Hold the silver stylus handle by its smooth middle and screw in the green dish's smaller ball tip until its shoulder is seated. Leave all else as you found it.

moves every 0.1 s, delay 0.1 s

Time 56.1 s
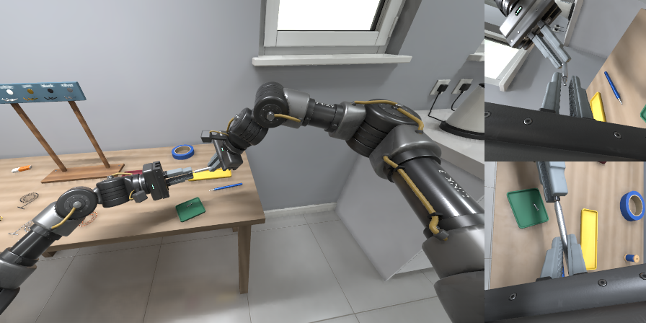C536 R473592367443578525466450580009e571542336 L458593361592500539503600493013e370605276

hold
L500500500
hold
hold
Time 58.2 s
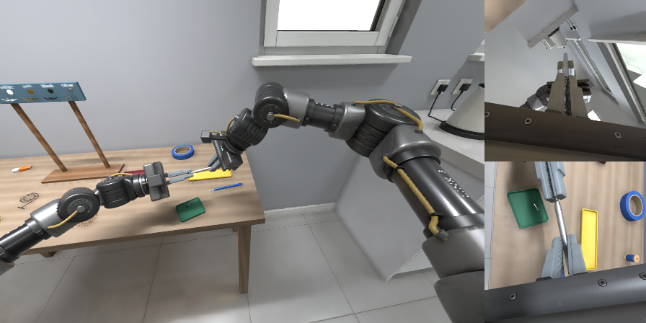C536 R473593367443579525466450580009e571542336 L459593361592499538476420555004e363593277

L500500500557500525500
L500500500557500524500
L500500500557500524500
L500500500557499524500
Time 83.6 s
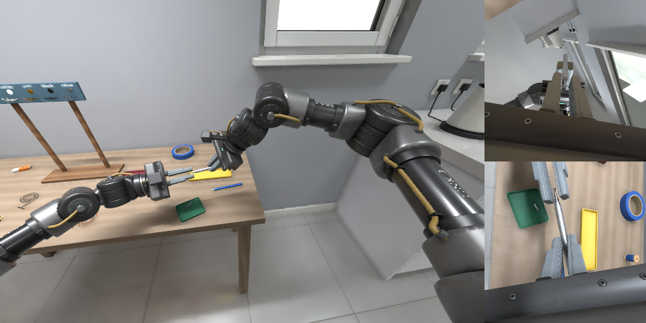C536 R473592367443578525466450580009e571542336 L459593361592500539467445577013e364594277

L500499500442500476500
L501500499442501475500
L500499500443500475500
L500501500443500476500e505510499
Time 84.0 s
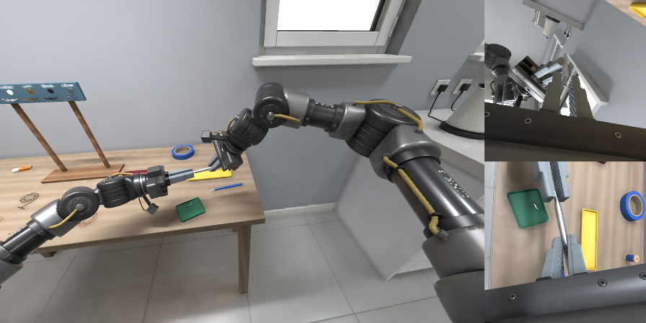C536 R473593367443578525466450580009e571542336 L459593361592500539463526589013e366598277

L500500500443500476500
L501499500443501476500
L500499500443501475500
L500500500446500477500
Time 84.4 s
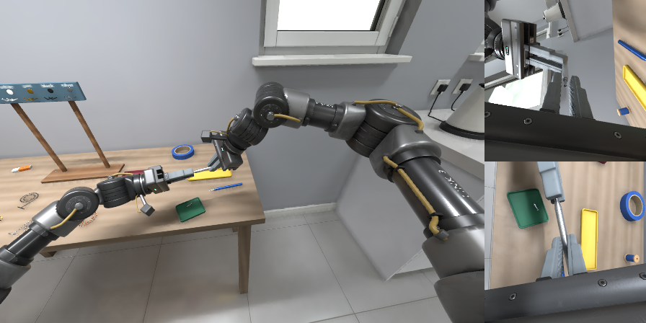C536 R473592367443578525466450580009e571542336 L459593361592500539482589542013e368603277

L500500500464500485500
hold
hold
L500500500500500500487
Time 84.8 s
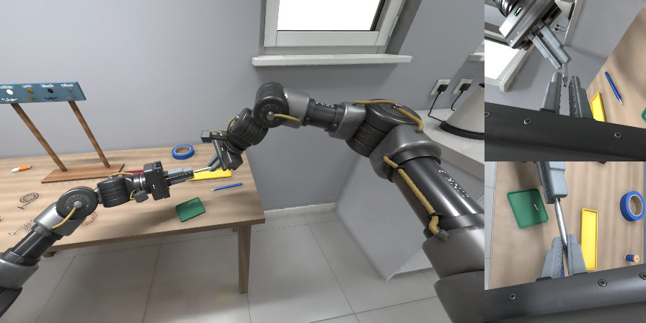C536 R473592367443578525466450580009e571542336 L459593361592500539503600493013e371606277

hold
hold
hold
L501499500504500501500
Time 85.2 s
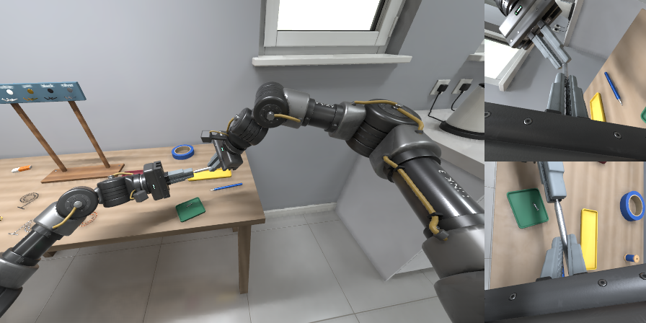C536 R473592367443578525466450580009e571542336 L459593361592500539503600492004e371606277

L501499500522500509500e495493500
L501500499542500518500
L500500499554500523500
L500500499557500524500
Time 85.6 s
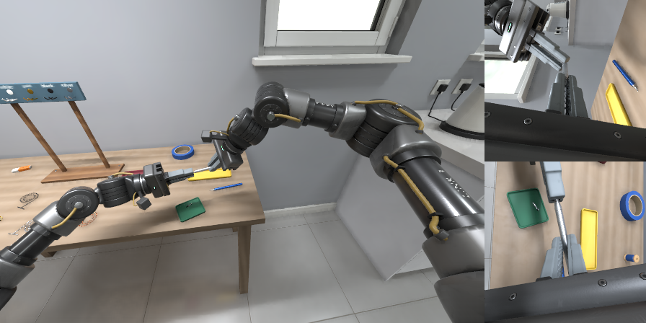C536 R473592367443578525466450580009e571542336 L459593361592500539488595528004e369604277

L500499500558500524500
L500500500558500525500e492486501
L501500500558499525500
L500500500557499524500
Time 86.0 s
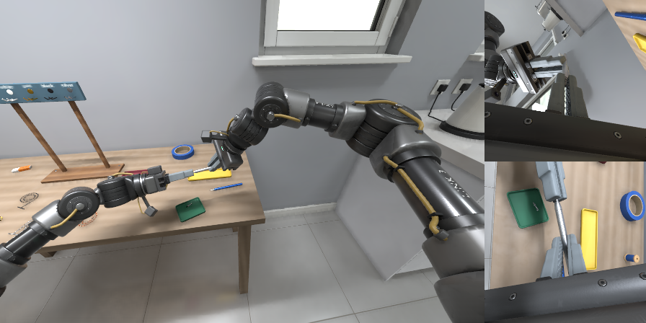C536 R473592367443579525466450580009e571542336 L459593361592500539465541584004e367600277

L500500499558500524500
L500500500557500524500
L501500500557499525500e494486502
L501500500556499524500
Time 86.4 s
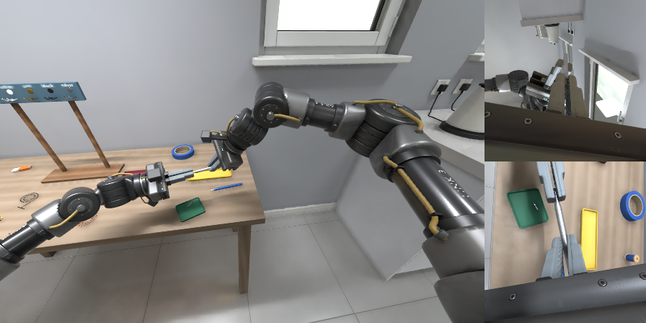C536 R473592367443579525466450580009e571542336 L459593361592499539464459584004e365596277

L500500499557500524500
L500500500557500524500
L500500500557499524500
L501500500557499525500
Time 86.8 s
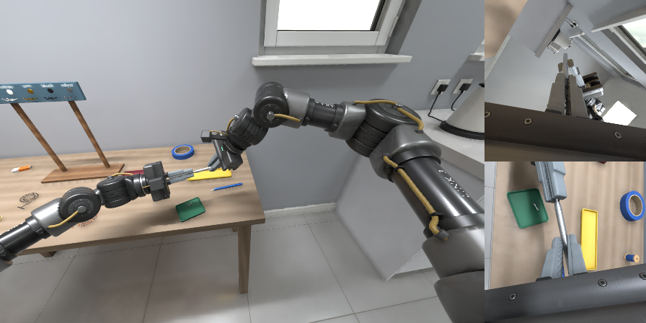C536 R473592367443579525466450580009e571542336 L459593361592499538487405529004e363591278

L501500500557499525500e497486503
L501500500558500525500
L500500500558500524500
L500500500558500524500
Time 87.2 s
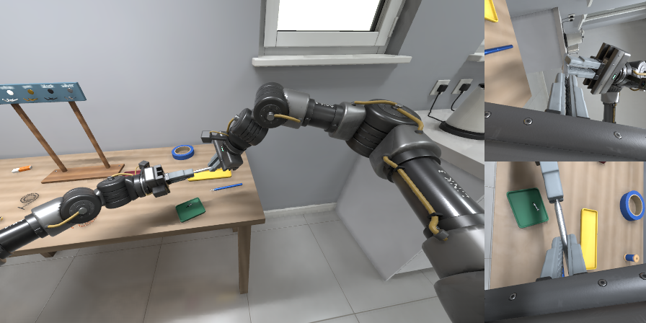C536 R473593367443579525466450580009e571542336 L459593361592500539519413454005e361587279

L500500500557499524500
L501499500557499524500
L501499500558500524500e498488503
L501499500558500525500
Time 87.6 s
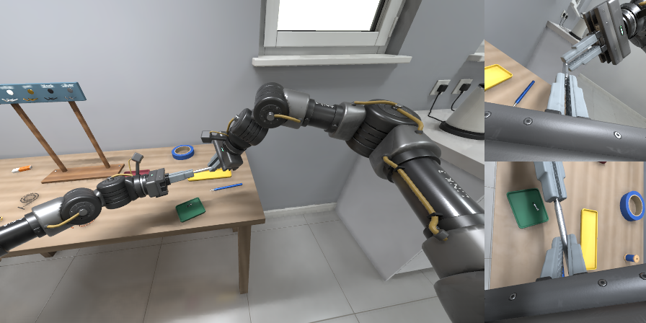C536 R473593367443578525466450580009e571543336 L459593361592499539538478410005e361583279

L501500500557500525500
L501500500557500524500
L500500500558500524500
L500500500554500522510e500488504
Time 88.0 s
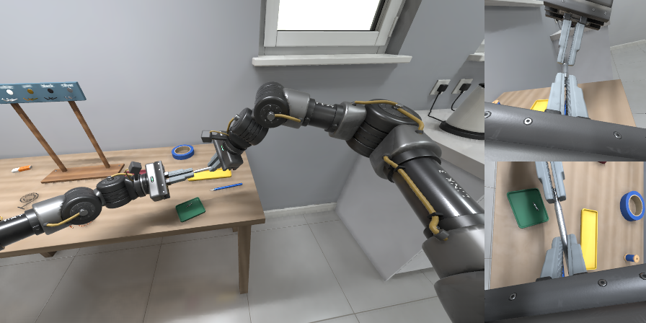C536 R473592367443578525466450580009e571542336 L459593361592500539532558425005e360579281

L500499500536500515508
L501500500516500507500
hold
hold
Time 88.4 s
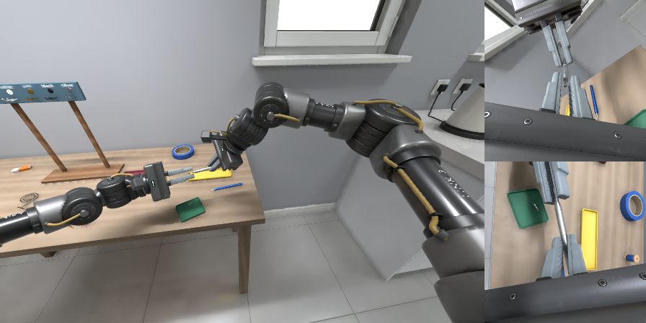C536 R473592367443578525466450580009e571542336 L459593361592499539519588457013e360576282

hold
L500499499478500491500
L499499499457500482500
L499500499443500476500
L499500500443500476500
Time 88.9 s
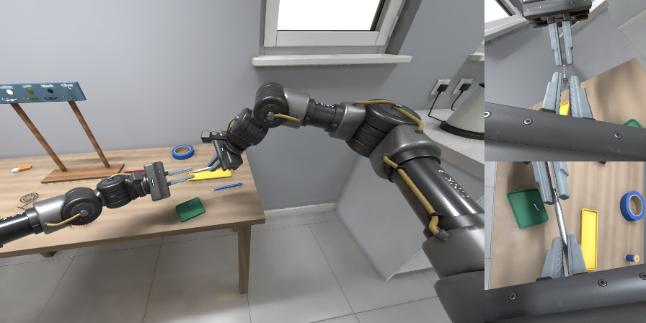C536 R473592367443578525466450580009e571542336 L459593361592500539528571435013e360577281

L500500500443501476500
L500500500443501476500
L501500500442500476500e501508498
L500500500442500476500
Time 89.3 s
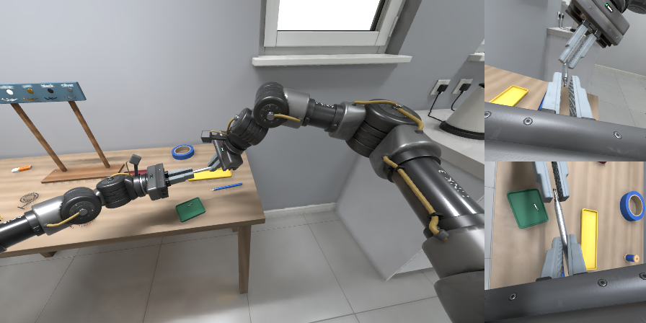C536 R473592367443578525466450580009e571542336 L459593361592500538538496408013e361582280

L500499500442500475500
L500500500444500476500
L501500500443500476500
L501500499443500476500e502508498
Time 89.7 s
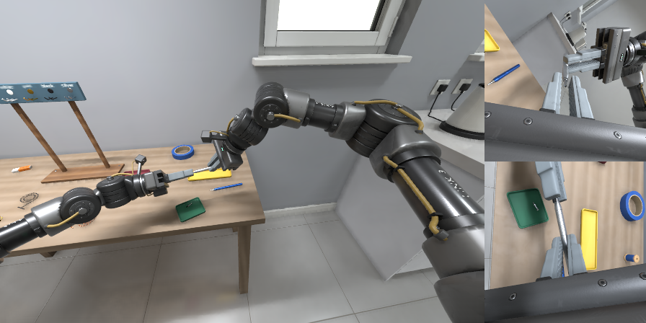C536 R473592367443578525466450580009e571542336 L459593361592499539524423442013e361586279

L500500499442500476500
L499499500443501476500
L500500500443501476500
L500500500443500476500
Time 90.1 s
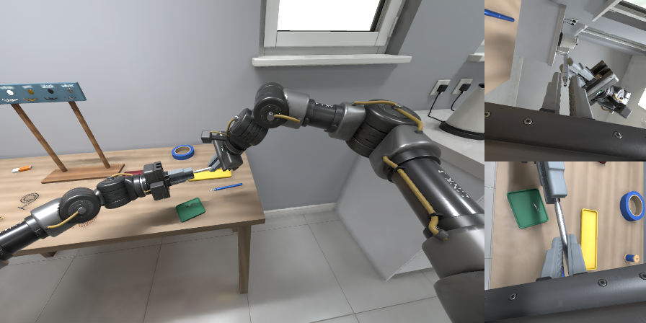C536 R473593367443578525466450580009e571543336 L459593361592500539494401514013e362590278

L500500500443500476500
L500500500443500476500e503510498
L501499500442501475500
L500500500443501476500
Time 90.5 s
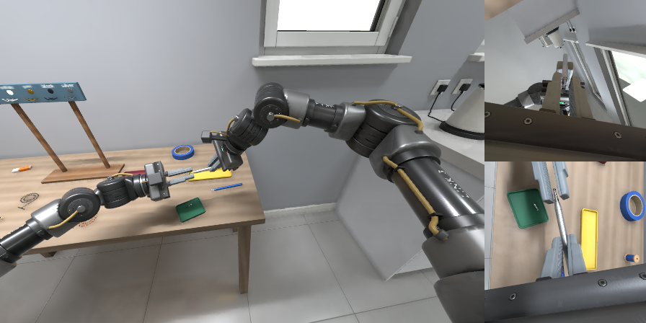C536 R473593367443578525466450580009e571543336 L459593361592500539467445577013e364594277

L500500500443500476500
L500500500443500476500e504509499
L501499499443500476500
L500499500443501476500
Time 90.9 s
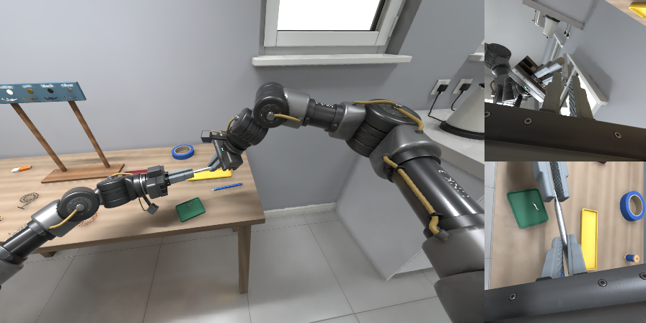C536 R473592367443578525466450580009e571542336 L459593361592500539462526589013e366598277

L500500500442501476500
L500500500443500476500
L500500500443500476500
L500500500446500477500
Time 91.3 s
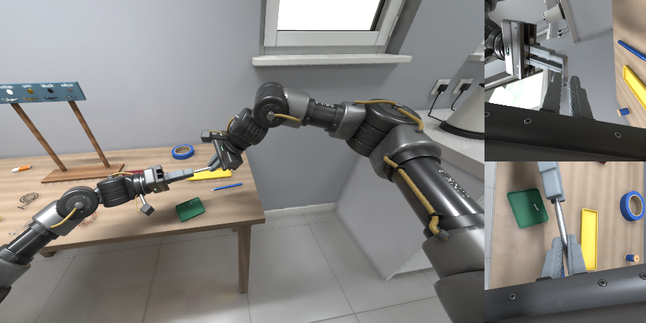C536 R473592367443578525466450580009e571542336 L459592361592500539482589543013e368602277

L500500500464500485500e504505500
L501500500484500493500
hold
L500500500501500500487
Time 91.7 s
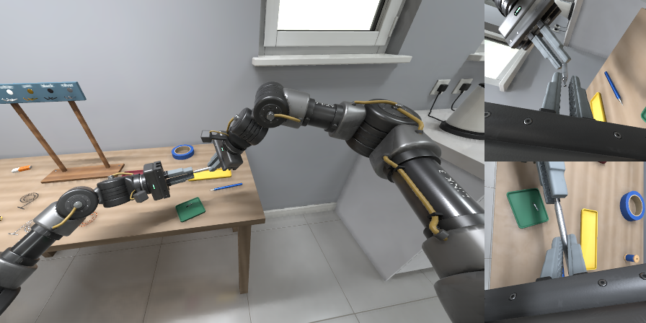C536 R473592367443578525466450580009e571542336 L459593361592500539503600492013e370605276

hold
hold
L500499499500500500500
L500499499503500501500
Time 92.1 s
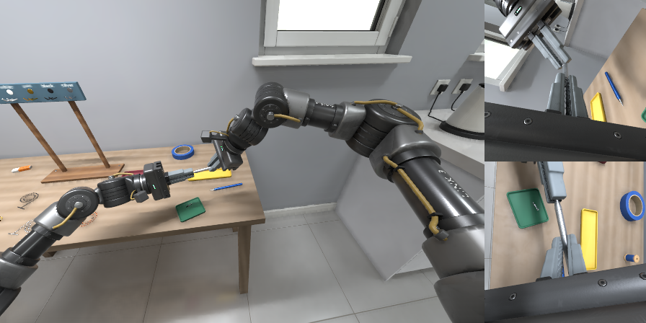C536 R473592367443578525466450580009e571542336 L459593361592500539503600493004e370605277

L500499500521500509500
L500500500542500518500
L500500500554500523500
L500500499556500524500
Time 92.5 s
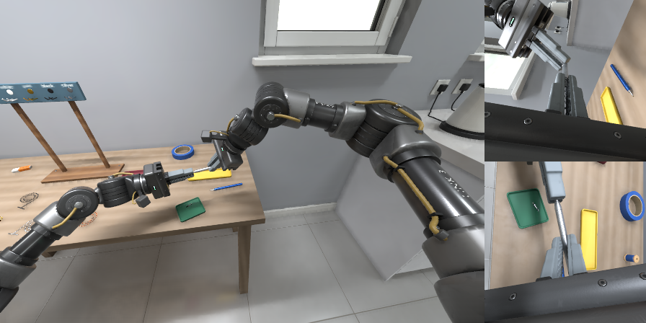C536 R473592367443578525466450580009e571542336 L459593361592500539492598520004e369604277

L500499499558500524500e491486500
L500499499558500524500
L500500500558500524500
L500500500557499524500
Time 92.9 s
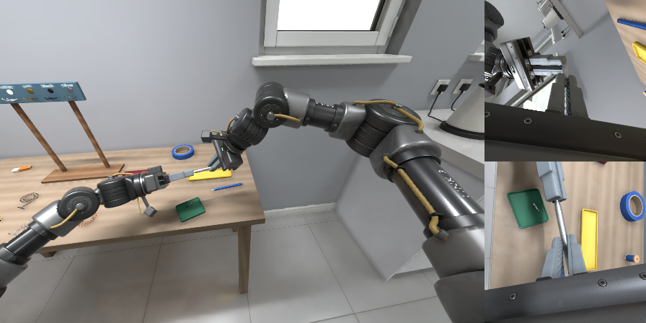C536 R473592367443578525466450580009e571542336 L459593361592499539467550580004e366599277

L500500500557499525500
L500500499557499524500
L500500499557500525500e494486502
L500500499558500524500
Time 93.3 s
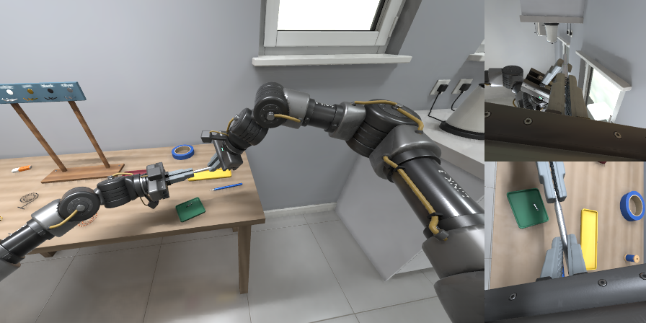C536 R473592367443578525466450580009e571542336 L459593361592500539463470588004e364596277

L500500500557500525500
L500500500558500524500
L500500500557499524500
L500500500557499524500e496487502
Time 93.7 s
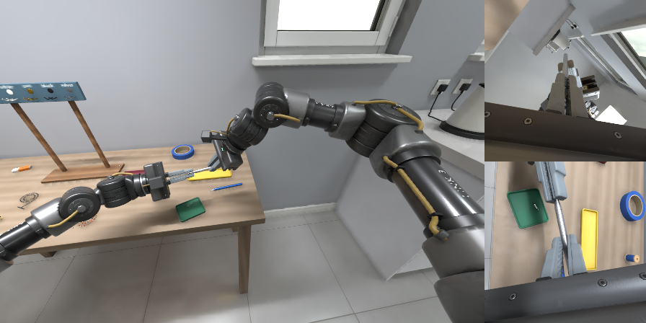C536 R473592367443578525466450580009e571542336 L459592361592500538484409538004e363591278

L500500500557499524500
L500500500558500525500
L500500500557500524500
L500500500557499524500
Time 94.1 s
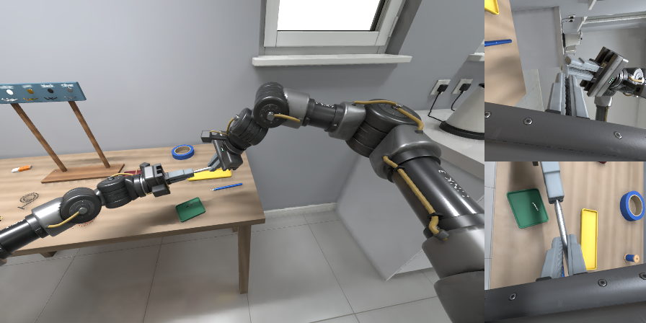C536 R473592367443579525466450580009e571542336 L459593361592499539515409463004e361587279

L500500500557499524500
L500500499557499524500e498487503
L500499500558500525500
L500500500557500524500
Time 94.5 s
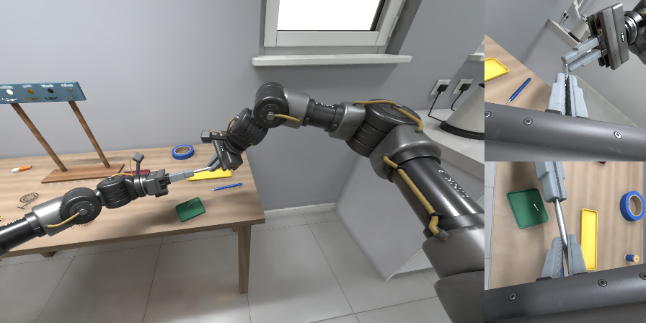C536 R473592367443578525466450580009e571542336 L459593361592499539537469412004e361583279

L500500500557500525500
L500500499558500524500
L500499499558500524500
L501500500554500523510
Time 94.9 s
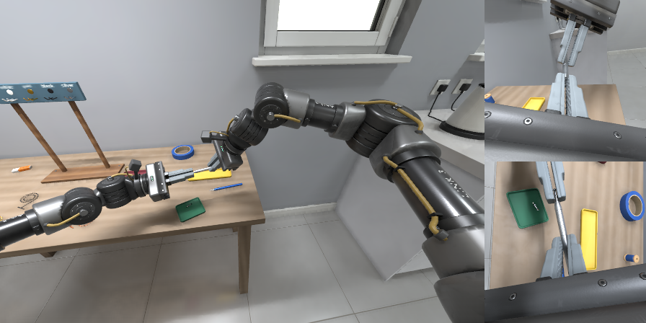C536 R473593367443578525466450580009e571543336 L459593361592500539534549420004e360579281

L500500500535499515509
L500500500516500507500
hold
hold
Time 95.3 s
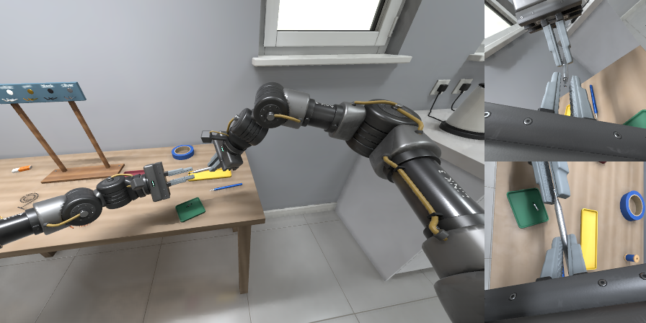C536 R473593367443578525466450580009e571542336 L459593361592500539519588456013e360577281

hold
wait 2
L496500498
L490499495500500500508
L480499491
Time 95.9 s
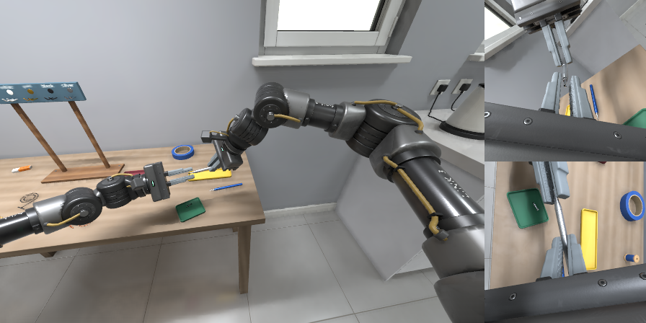C536 R473593367443578525466450580009e571542336 L459593361592500539518588456014e360576281

L471496488500500500513e484492480
R502502499499502500500 L464489485e480487474
R503506498496504500500 L461480484500500500507e479483471
R507513497493507500500 L463475484
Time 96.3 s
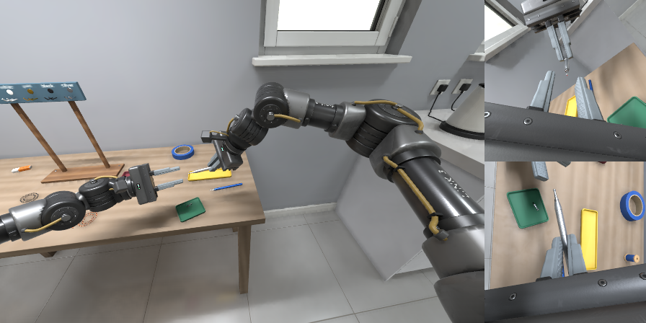C536 R473593367443579525466450580009e572543336 L449591357592500539519588456030e355573274

R510519496490510500500 L467474485500500500503
R512523495488512499500 L476480489
R513524495487513499500 L485487494
R513525495486514499500 L493493498
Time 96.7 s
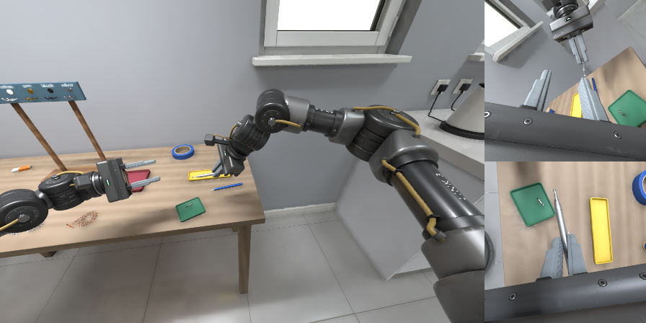C536 R476599366446581522477461589009e573546336 L436582351592500539519588456040e348568263

R513526495486515499500
R512525494487515498500
R512525494488515498500
R513525494488515498500 L500500499
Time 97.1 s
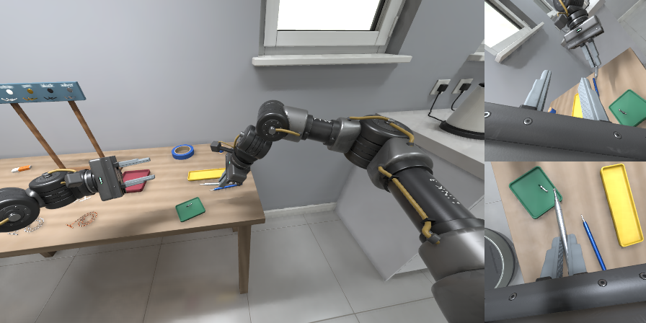C536 R481609363451586517495478597009e573552337 L434580351592500539519588456040e347567262

R513525495488515498500
R512524495488514497500
R510524495489513497500
R506521497493509498500
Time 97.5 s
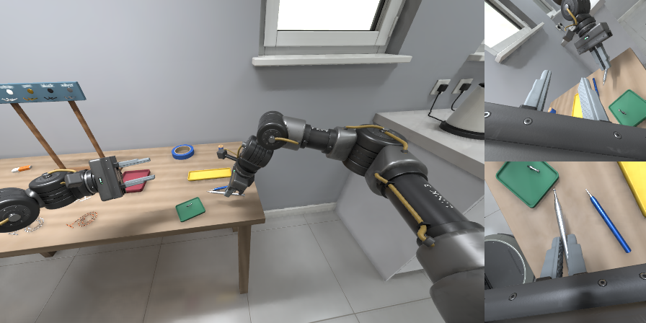C536 R486619361457589511514494599009e574557337 L434580351592500539519588456040e347567262

R504519498
R502516500
R501515500
R500510500
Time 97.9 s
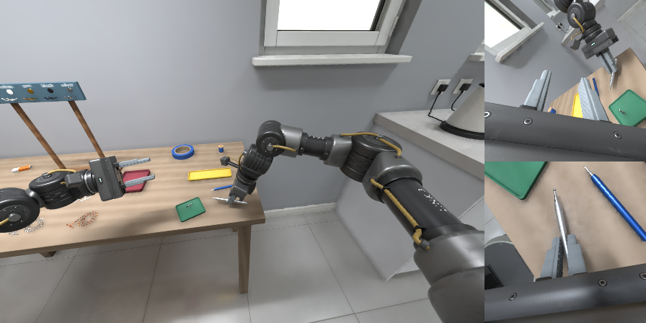C536 R488627360459591509522500598009e574562337 L434580351592500539519588456040e347567262

R499507500
hold
hold
R501501500500500500500
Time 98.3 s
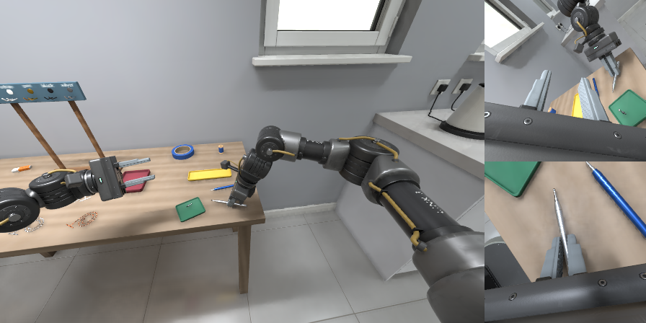C536 R487629361459591509522500598009e574564337 L434580351592500539519588456040e347567262

hold
hold
R501500500500500500515
hold
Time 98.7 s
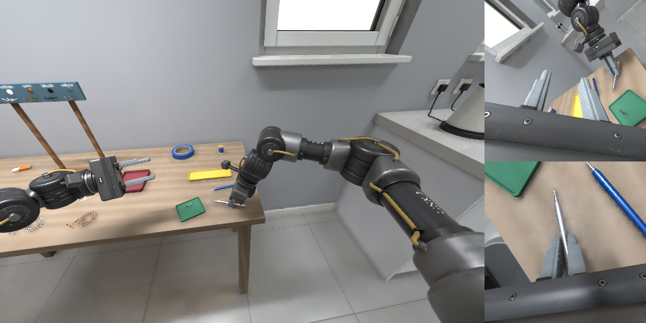C536 R488630361458590509522500598009e574564337 L434580351592500539519588456040e347567262

hold
hold
hold
hold
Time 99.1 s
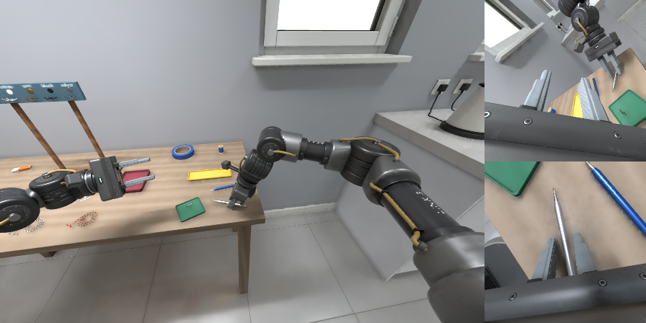C536 R488630361458590509522500598024e575564337 L434580351592500539519588456040e347567262

R500498499
R501495499
R502489499
R504481499
R506470499500500500508
